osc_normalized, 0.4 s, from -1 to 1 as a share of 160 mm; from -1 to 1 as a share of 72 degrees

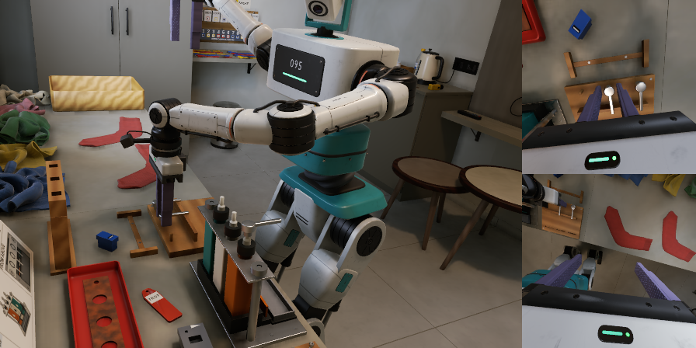R 330 -282 1194, 0 0 -100, 0 -100 0, 128. L 496 10 823, 1 0 -100, -12 -99 0, 36. Base. Camera 844 889 1362, -53 -75 -40, -84 53 10

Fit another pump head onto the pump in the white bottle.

[0.000, 0.000, 0.000, 0.000, 0.000, 0.000, -1.00, 0.000, -0.002, 0.029, 0.000, 0.000, 0.000, 1.00, 0.000, 0.000, 0.000]
